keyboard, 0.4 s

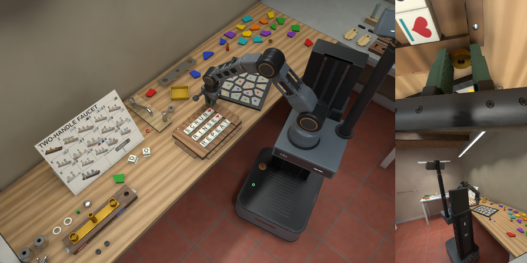R 53 1376 1158, -1 100 0, -74 0 67, 25. Base. Camera 1419, -1 82 57, 100 1 0

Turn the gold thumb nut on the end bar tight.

> k1 e51 x12
